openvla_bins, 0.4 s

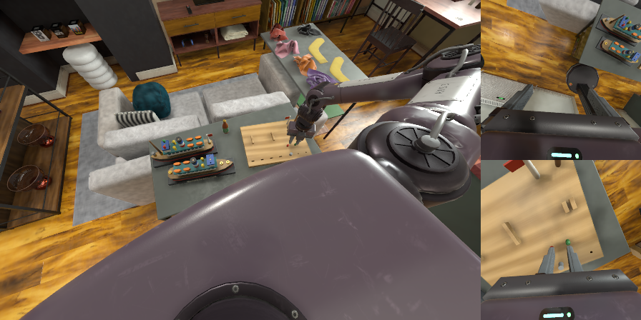R 267 -92 795, 0 43 90, 99 15 -7, 24. L -481 112 213, 0 43 90, 85 -47 22, 110. Base. Head -31 65. Camera 740, 0 -43 -90

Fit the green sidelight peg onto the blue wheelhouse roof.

141 127 135 128 128 128 55 128 128 128 128 128 128 255 128 128 128 128 128
